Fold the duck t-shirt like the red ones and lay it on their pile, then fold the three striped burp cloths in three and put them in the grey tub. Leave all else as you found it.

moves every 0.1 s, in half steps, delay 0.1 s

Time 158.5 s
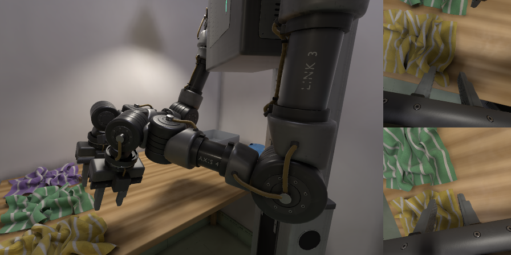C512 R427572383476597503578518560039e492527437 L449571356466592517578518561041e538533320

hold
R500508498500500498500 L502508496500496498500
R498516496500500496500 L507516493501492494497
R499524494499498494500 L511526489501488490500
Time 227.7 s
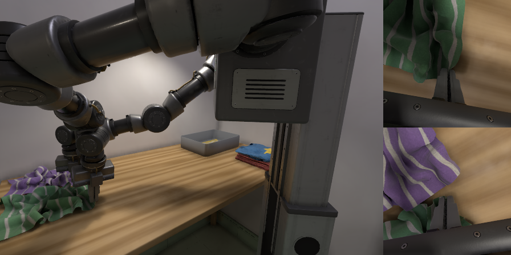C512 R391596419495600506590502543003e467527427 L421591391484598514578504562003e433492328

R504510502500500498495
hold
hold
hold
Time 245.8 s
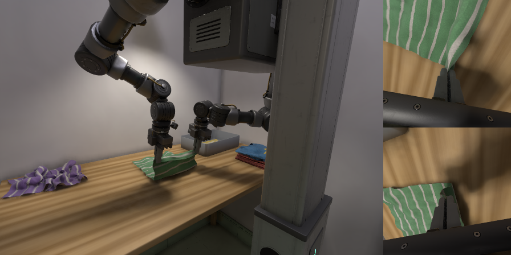C512 R506575470488598513566517427002e587532457 L465575436488598513566517427003e423473410

R463526544487500488500 L463526547487500488500
R465532539489500488500 L465536541487502488500
R469536534489500488500 L469540537489500488500
R475542531488500489500 L473546533488500489500
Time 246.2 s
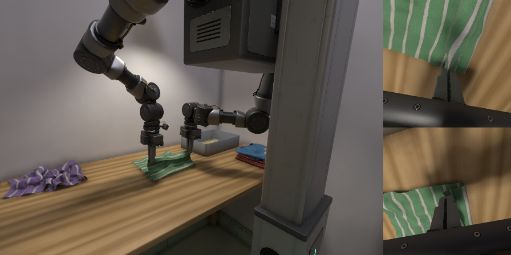C512 R498581480498600502567503426002e570531452 L457580446498600502567503426003e423473410

R479550527488500489500 L477554528490500491500
R485546519491500492500 L481550521491500492500
R489536512494500495500 L488540513494500495500
R495522506497500497500 L495524506497500497500
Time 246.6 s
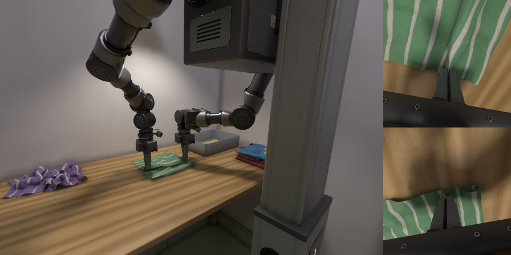C512 R494591486506600493567491426002e556528451 L452590452506600494567492426003e431480414

L499508501
hold
hold
R500504500500500500510 L499502501500500500510
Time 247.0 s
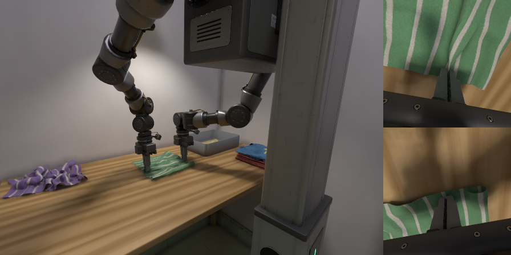C512 R493593486507599492567490426002e553527451 L451593453507600493567490426003e434482415

R499504501500500500514 L497502503500500500514
hold
R499500501500500500510 L499502501499500501522
L499500501
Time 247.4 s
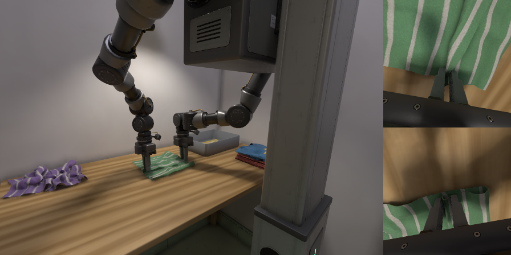C512 R492594487507599492567490426016e553527451 L451593453507599493567490426016e434482415

R499500504 L497500503500500500500
R495500509 L495498506
R488500513501500501500 L493500510501500501500
R483500522503500503500 L488500516503500503500
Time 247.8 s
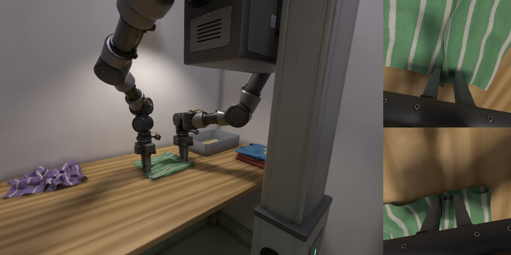C512 R492594488507599492567490426024e552526452 L450593454507599492567490426025e435482416

R480500528503500503500e488492516 L485500519504500504500
R476498530504500504500 L484498523504500504500
R478498531504500504500 L482498526504500504500
R479496529504500504500 L482496526504500504500
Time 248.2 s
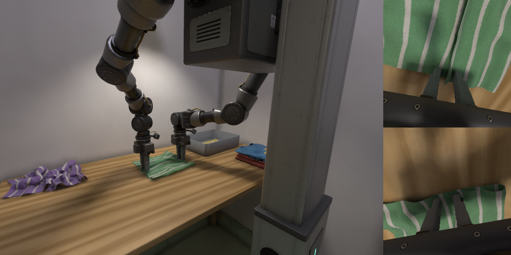C512 R488594493505600495567493426024e548524455 L447593458504600495567494426025e436482417

R479492527504500504503 L481494524504500504503
R481486524504500504500 L483488522
R485480519503500503507 L485480519503500503504
R489472515503500503500 L488470516503500503500e488472508
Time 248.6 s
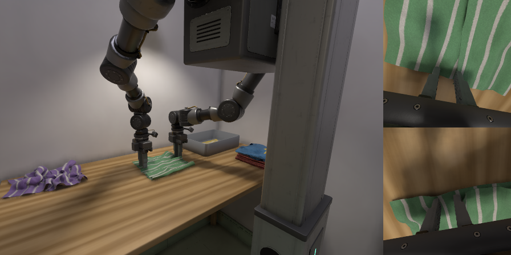C512 R483592499502600498567497426027e545522458 L443592463502600498567497426028e438481419

R489464515503500503500 L489464515503500503500
R493466510 L492468509
R496474504501500501500 L495474506501500501500
R499486501 L497484503
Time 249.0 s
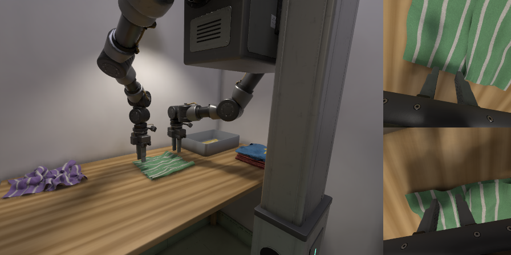C512 R481585502500600499567499426031e544521460 L441585466500600500567500426031e435475420

R500496500500500500503 L500494500500500500503
hold
hold
L500502500
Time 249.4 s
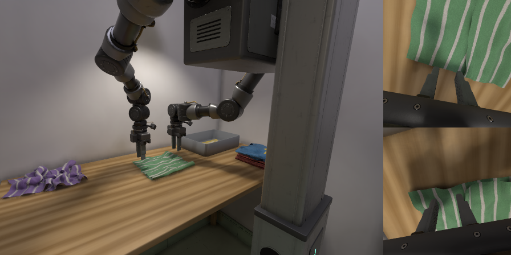C512 R481583502500600500567500426034e545521460 L441583467500600500567500426031e434474420

R500500500
hold
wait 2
R500498500 L500498500
Re503514503 Le490500499
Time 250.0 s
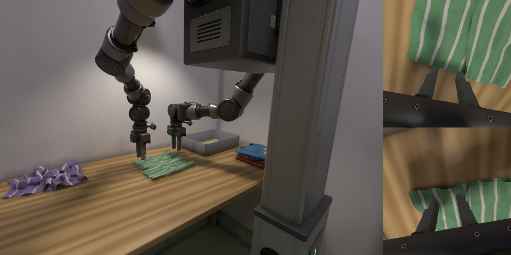C512 R481584502500600500567500426034e545521460 L441584467500600500567500426034e434474420

Re504524504 L500498500e486504498
Re506528505 Le484506497
Re505528507 Le484506497
Re505534507 Le483508498
